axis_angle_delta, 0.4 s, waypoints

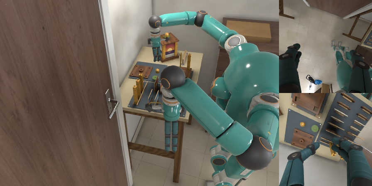R 467 -397 223, -1 3 -100, -24 97 3, 30, tips 0 -24 145, 12 23 147, -12 23 147. L 398 351 417, 0 -1 -100, 0 -100 1, 126, tips 0 75 145, 12 -74 147, -12 -74 147. Base. Camera 430 937 1111, 9 -74 -66, -100 -7 -5

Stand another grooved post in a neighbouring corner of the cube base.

right position: 8.3 5.4 -3.6; rotation: -0.09 -0.06 0.99 16.2; gripper: 3.0; thumb: 0.0 0.0 0.0; index: 0.0 0.0 0.0; middle: 0.0 -0.1 0.0
left position: 0.0 0.0 0.0; rotation: -0.92 -0.39 0.08 0.1
base: 0.0 0.0 0.0
